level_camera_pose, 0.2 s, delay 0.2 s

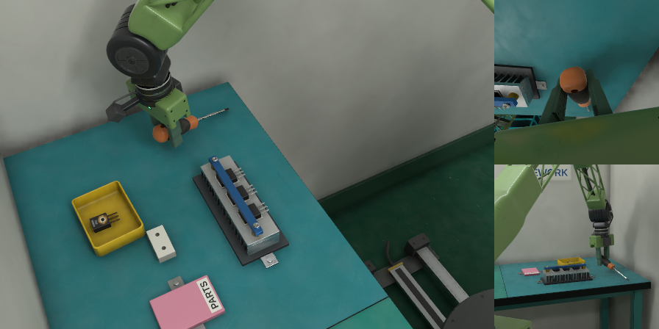R -156 732 688, 6 100 6, -74 0 67, 32. Base. Camera 769, -1 76 65, 100 1 0
R461683422506600506426500567032 B500500500

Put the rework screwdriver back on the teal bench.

R459692420500600500426500567001
